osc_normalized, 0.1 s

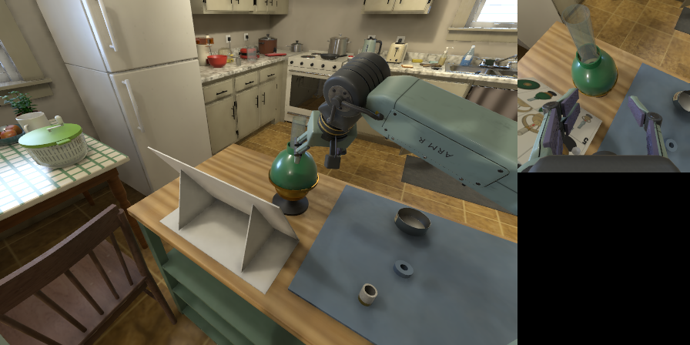R 721 144 1078, 51 26 -82, 41 -91 -4, 80. Base. Head 29 35. Camera 233 42 1364, 72 39 -58, 48 -88 0

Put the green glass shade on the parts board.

[0.028, 0.088, -0.005, 0.006, -0.047, 0.020, -0.33, 0.000, 0.000, 0.000, 0.000, 0.000]
